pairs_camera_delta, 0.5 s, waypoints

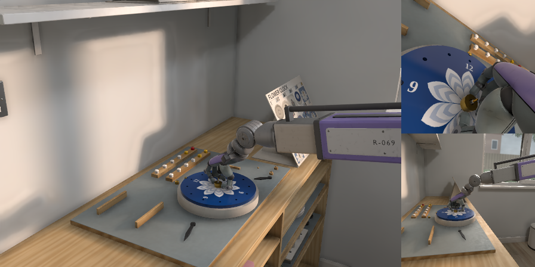R 57 167 1282, 1 94 34, -68 -24 69, 14, tips 17 25 104, 17 71 105, 6 36 87, -8 32 78, -18 32 70. Base. Camera 650, 1 -94 -34

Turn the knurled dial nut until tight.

position x=-2 y=-1 z=+2 rotation rx=+0.1 ry=-56.7 rz=-19.5 grip=-1 thumb thumb_x=+0 thumb_y=+0 thumb_z=+0 index index_x=+0 index_y=+0 index_z=+0 middle middle_x=+0 middle_y=+1 middle_z=+0 ring ring_x=+0 ring_y=+0 ring_z=+0 little little_x=+0 little_y=+0 little_z=+0 | base forward=+0 left=+0 turn_left=+0.0
